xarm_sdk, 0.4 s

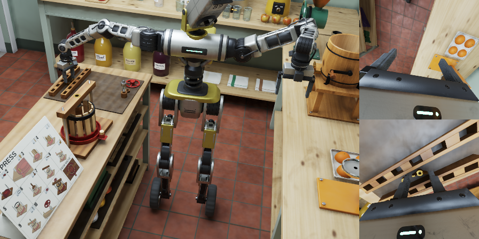R -129 -726 51, 0 0 -100, 92 -39 0, 49. L 366 424 427, 0 0 -100, 0 100 0, 110. Base. Camera 1766 106 1273, -80 -7 -60, -13 99 5
right.set_servo_cartesian([-129.2, -726.4, 51.2, -179.8, -0.2, 67.0])
right.set_gripper_position(381)
left.set_servo_cartesian([366.0, 424.0, 426.8, -180.0, 0.0, 180.0])
left.set_gripper_position(850)
base.move(0.0, 0.0, 0.0)

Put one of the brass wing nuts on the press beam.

right.set_servo_cartesian([-128.2, -726.9, 26.7, -179.8, -0.2, 67.1])
left.set_servo_cartesian([366.0, 423.8, 426.8, -180.0, 0.0, 180.0])
base.move(0.1, 0.0, 0.0)
